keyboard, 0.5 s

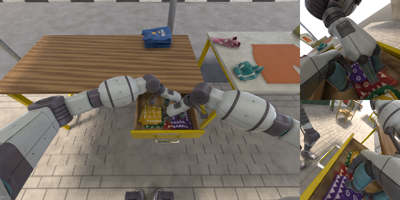R 148 661 309, 14 99 3, -99 14 0, 24, tips 21 36 153, 30 80 154, 6 81 154. L 149 664 392, 14 99 -3, -99 14 0, 24, tips 21 -36 153, 30 -80 154, 6 -80 155. Base. Head 0 56. Camera 1409, 0 83 56, 100 0 0

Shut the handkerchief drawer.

R> d8 r64 L> a7 r64 w4
